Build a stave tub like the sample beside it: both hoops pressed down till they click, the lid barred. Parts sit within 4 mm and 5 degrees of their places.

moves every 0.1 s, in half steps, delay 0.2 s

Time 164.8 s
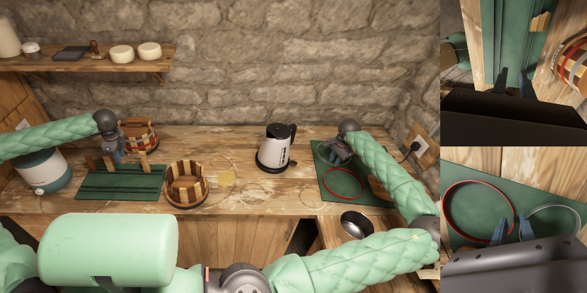C544 R634721451500600500464500593026e641657324 L380698439500600500510500599028e281637363

L426506537502492500500e491510491
L452516523
L478516511
L493510503500500502500
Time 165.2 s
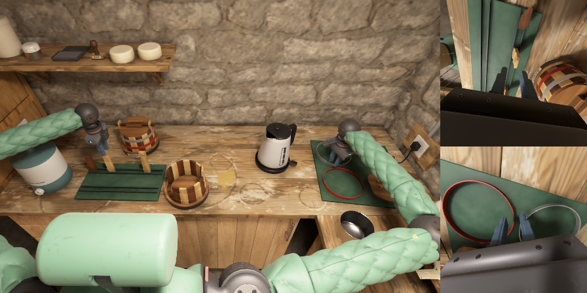C544 R634721451500600500464500593026e641657324 L361699449501600500503500600028e275640356

L498504498
hold
hold
hold
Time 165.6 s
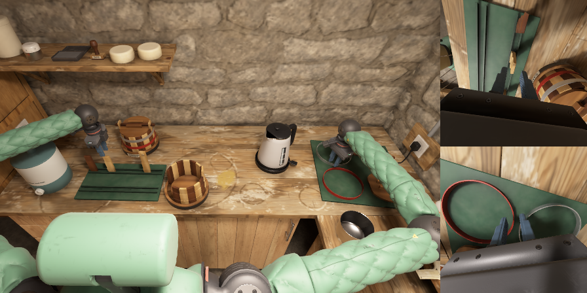C544 R635722451500600500464500593026e641657324 L359701450500600500503500600028e275642356

L498518498500500500496
L501540496500500500492
L501548496
L498544498
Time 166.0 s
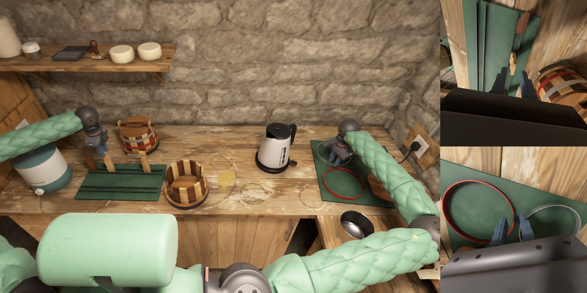C544 R634721451500600500464500593026e641657324 L359704450500600500503500600022e275642356

L496534497
L498522498
L498510498
Le507494509
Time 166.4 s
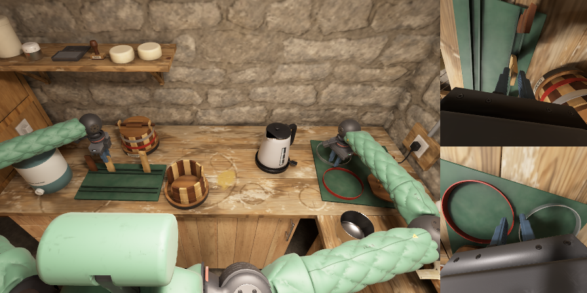C544 R634721451500600500464500593026e641657324 L359713450500600500503500600020e274646356

hold
L498496498502500500480
hold
hold
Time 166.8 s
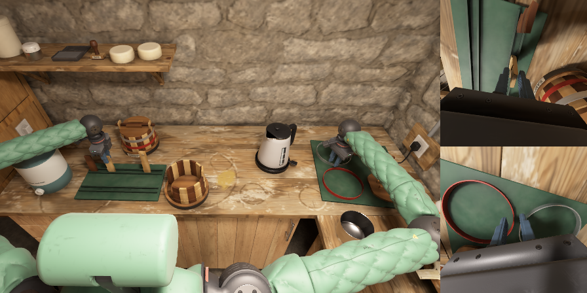C544 R635722451500600500464500593026e641657324 L360714450500600500503500600020e275646356

hold
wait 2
L498472498
L505448493500502498500
L536442477500514498500
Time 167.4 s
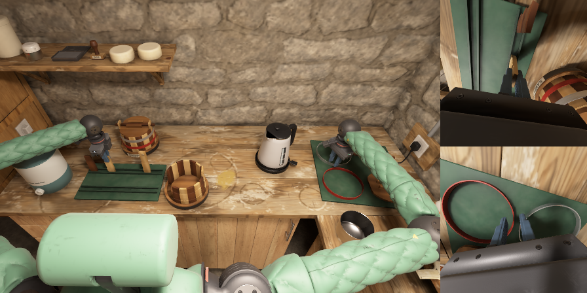C544 R634721451500600500464500593026e641657324 L360714450500600501503499600008e274646356

L569454458500528500500e524478530
L593472446500534502500e532478541
L606488439498534500500e537482548
L609498438498532498500e540490553
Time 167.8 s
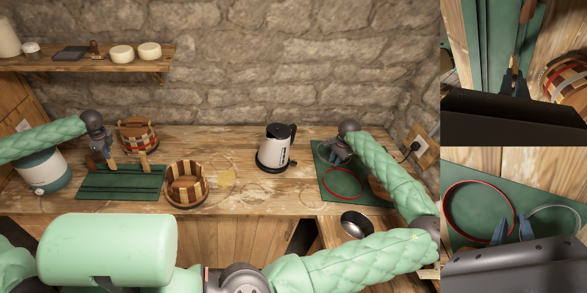C544 R634721451500600500464500593026e641657324 L367704446500600501514499599008e276642357

L607498437500534498500e546490556
L607500435500534500500e551488561
L609498434500534500500e559488566
L609496438498532498500e568488569
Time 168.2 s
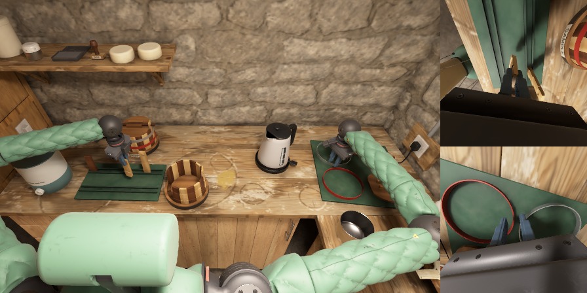C544 R635722451500600500464500593026e641657324 L391703433500600501538500592008e283638367

L609498436498532498500e574488570
L607498437500532500500e580488571
L607498437500530500500e586488572
L596498444500518498500e583490563
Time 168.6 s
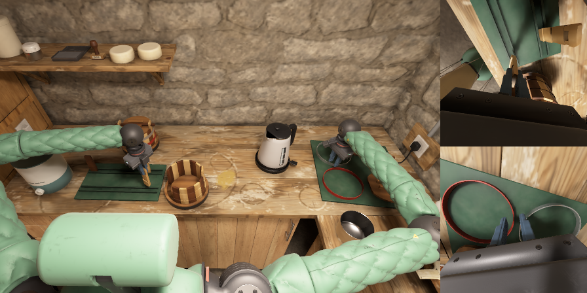C544 R635721451500600500464500593026e641657324 L412703422500600500557500582008e296635380

L580500454500506498500e573492552
L551510469
L529518484
L511516494
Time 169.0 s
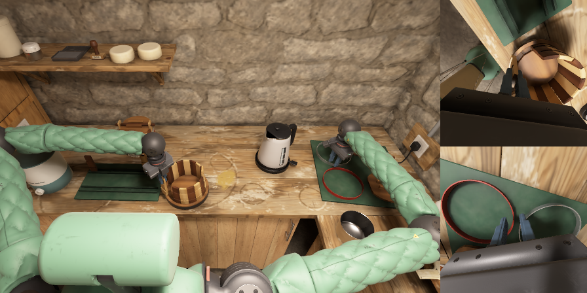C544 R635722451500600500464500593026e641657324 L437703409500600501571500571008e312631392

L502510498
hold
hold
hold
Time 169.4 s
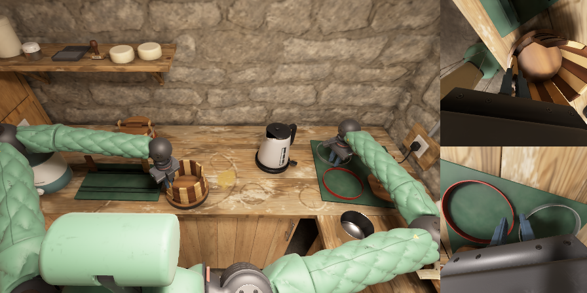C544 R634721451500600500464500593026e641657324 L441707407500600500571500571008e316633395

L500498498
L502502500
L502504500
L502502502
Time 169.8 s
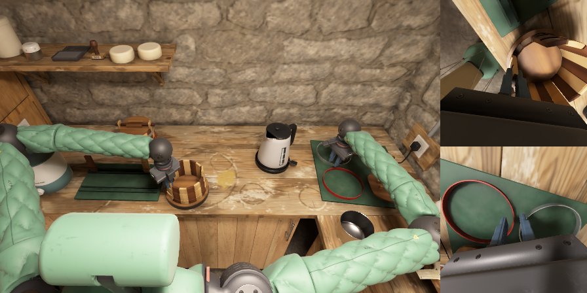C544 R635721451500600500464500593026e641657324 L441707407500600501571500571008e317633396

L502502500
L500506498
L498508498
L498506498
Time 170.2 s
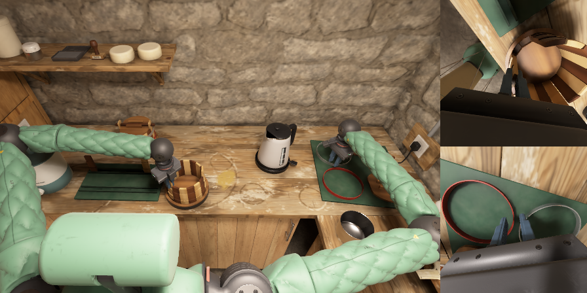C544 R634721451500600500464500593026e641657324 L442708408500600500571500571008e318633397

L498506498
L498508498
L498508498
L498506498
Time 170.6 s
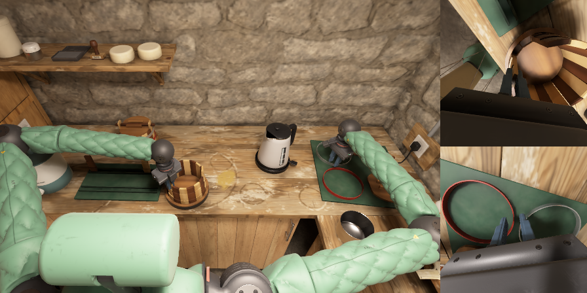C544 R634721451500600500464500593026e641657324 L442710408500600500571500571008e318635397

L498504498
hold
hold
L498500498500500500514
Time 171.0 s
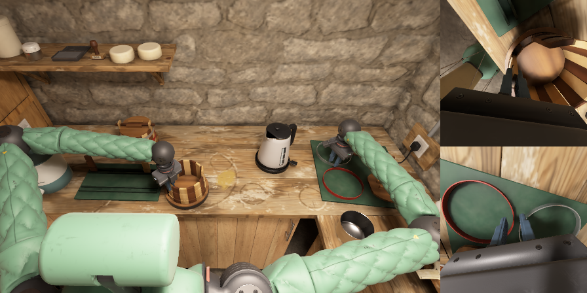C544 R634721451500600500464500593026e641657324 L442712408500600500571500571008e318636397

hold
hold
hold
hold
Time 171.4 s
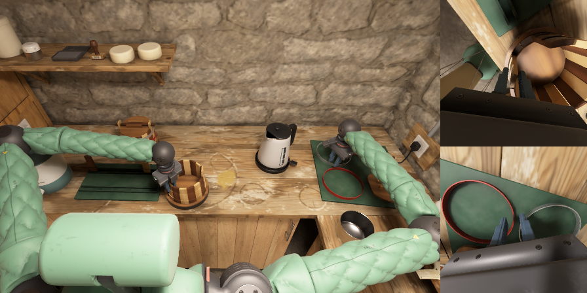C544 R635722451500600500464500593026e641657324 L442712408500600500571500571022e318636398

hold
L498470498e506486501
L492442501e499472492
L462428512500490500500e470472473
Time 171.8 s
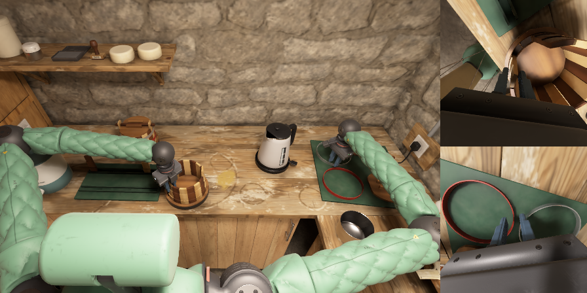C544 R634721451500600500464500593026e641657324 L442712408500600500571500571022e318636398

L427434527500478500500e442482455
L399458539500474500500e426498444
L384486545500476500503e418520441
L375496552500476500500e415524434
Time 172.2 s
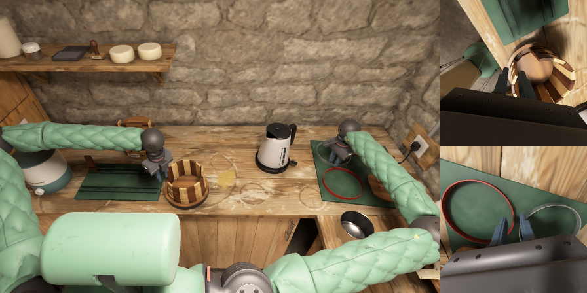C544 R635721451500600500464500593026e641657324 L432698412500600501563500578022e310629390

L373498551500474500500e423524434
L375498550500474500500e435524437
L375498550500474500500e442526441
L379498548500476500500e452522446
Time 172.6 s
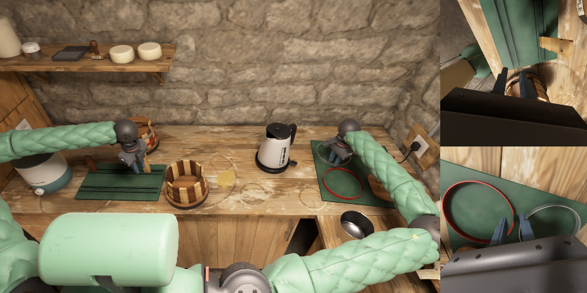C544 R634721451500600500464500593026e641657324 L409698422500600500550500587025e291633374

L377498550502476502500e455524449
L375498552502476502500e461520452
L375498550500476500503e468518457
L377496550500474500500e473520464
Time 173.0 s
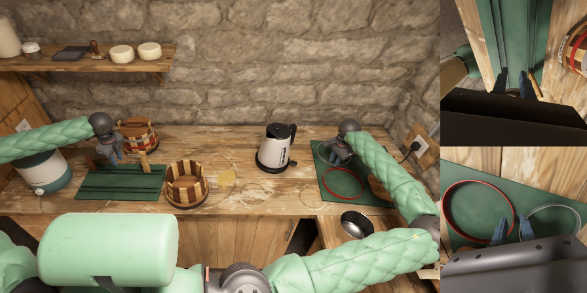C544 R635721451500600500464500593026e641657324 L378698434500600500530500595025e278638359

L377498550502474502500e480514471
L384498547502476502500e485512478
L395498540500480500500e490514486
L422506531500486500500e495512495
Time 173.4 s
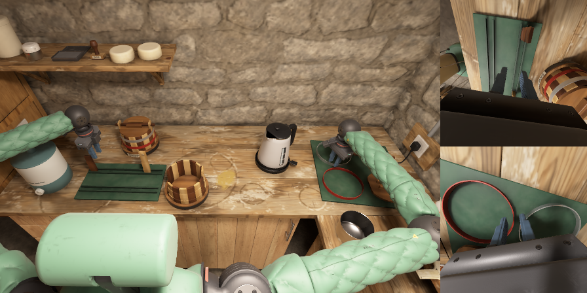C544 R634721451500600500464500593026e641657324 L352698445500600500512500599028e271642348

L455516517e501510506
L481516507e504506511
L494510501
hold
